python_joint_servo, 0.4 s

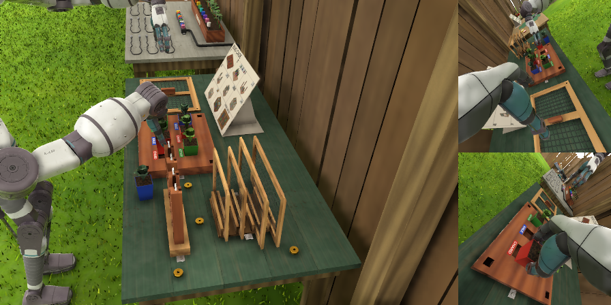R joints 37 41 -40 104 72 -68 -58, 603 -136 136, 23 0 -97, 0 100 0, 49, tips 21 23 153, 34 92 155, 9 92 154. L joints 51 60 -35 82 102 -85 -69, 641 455 276, 0 0 -100, -17 99 0, 119, tips 22 14 152, 30 -130 154, 6 -130 154. Torso joints 564. Base. Camera 569 -1377 939, 18 79 -58, 98 -20 3
right.servo_j([0.651, 0.716, -0.692, 1.814, 1.260, -1.180, -1.009])
right.gripper.move(0.049)
right.move_thumb(0.021, 0.023, 0.153)
right.move_index(0.034, 0.092, 0.155)
right.move_middle(0.009, 0.092, 0.154)
left.servo_j([0.888, 1.048, -0.615, 1.439, 1.772, -1.483, -1.211])
left.gripper.move(0.119)
left.move_thumb(0.022, 0.014, 0.152)
left.move_index(0.030, -0.130, 0.154)
left.move_middle(0.006, -0.130, 0.154)
torso.move(0.564)
base.move(0.000, 0.000, 0.000)

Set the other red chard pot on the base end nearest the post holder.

right.servo_j([0.645, 0.664, -0.722, 1.783, 1.200, -1.148, -0.989])
right.gripper.move(0.034)
right.move_thumb(0.022, 0.031, 0.152)
right.move_index(0.033, 0.087, 0.154)
right.move_middle(0.009, 0.088, 0.153)
left.servo_j([0.886, 1.049, -0.614, 1.441, 1.773, -1.481, -1.211])
